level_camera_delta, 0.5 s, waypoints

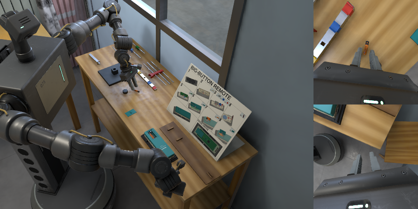R 62 1052 552, 12 94 32, 93 0 -36, 24. L -138 1101 1242, 29 95 -15, -48 1 -88, 23. Base. Camera 1133, 0 71 70, 100 0 0

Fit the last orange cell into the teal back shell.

R500500500 L500515500499501500500 B500500500
